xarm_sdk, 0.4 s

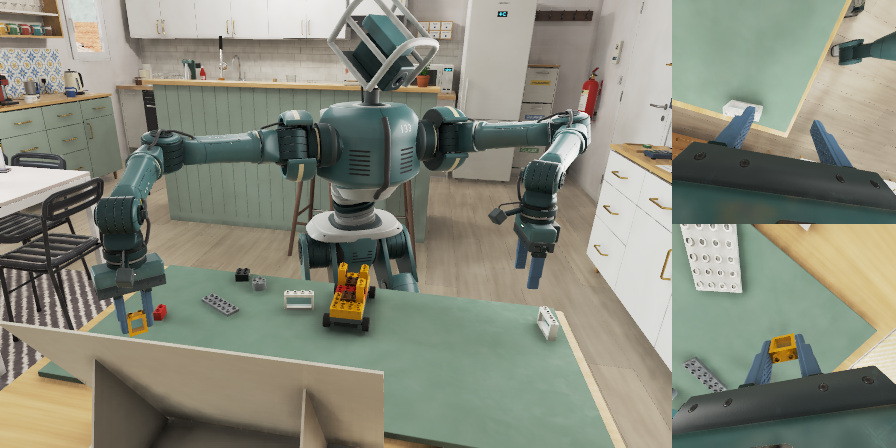R 416 -586 73, 0 -1 -100, 33 -94 1, 31. L 488 191 108, -1 2 -100, -93 36 2, 78. Base. Camera 1192 -432 546, -89 26 -36, 27 96 1
right.set_servo_cartesian([416.1, -586.0, 73.4, 179.2, 0.0, 19.5])
right.set_gripper_position(239)
left.set_servo_cartesian([487.6, 191.1, 108.5, 179.1, 0.7, -110.9])
left.set_gripper_position(602)
base.move(0.0, 0.0, 0.0)

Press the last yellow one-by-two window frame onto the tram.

right.set_servo_cartesian([414.3, -483.8, 92.3, 179.6, 0.1, 32.4])
right.set_gripper_position(154)
left.set_servo_cartesian([487.7, 190.9, 108.7, 179.1, 0.7, -110.9])
